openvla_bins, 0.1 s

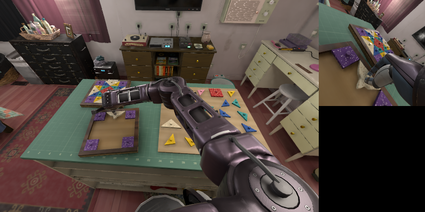R -246 32 690, 0 67 74, -38 -69 62, 1, tips 14 27 104, 14 45 105, 6 37 58, -8 34 52, -18 34 48. Base. Head -28 48. Camera 1421, 0 -67 -74

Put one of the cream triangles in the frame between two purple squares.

128 128 128 128 128 128 0 127 125 129 128 128 128 128 128 128 128 128 128 128 128 128 128 128 128 128 128
